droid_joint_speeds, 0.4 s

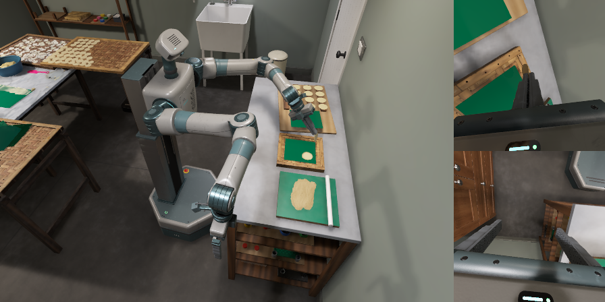R joints 104 4 88 90 76 91 86, 496 -637 1049, 0 0 -100, 0 100 0, 128. L joints 83 33 -84 95 52 -67 -35, 802 123 968, 64 -15 -75, 73 -17 66, 2. Torso joints 675. Base. Camera 637 -1054 1971, -19 66 -72, 96 26 -1

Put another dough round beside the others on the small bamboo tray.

[0.00, 0.00, 0.00, 0.01, 0.00, 0.00, 0.00, 0.00, -0.14, 0.01, -0.03, 0.20, -0.20, -0.01, 0.16, 0.97, 0.000, 0.000, 0.000, 0.000]
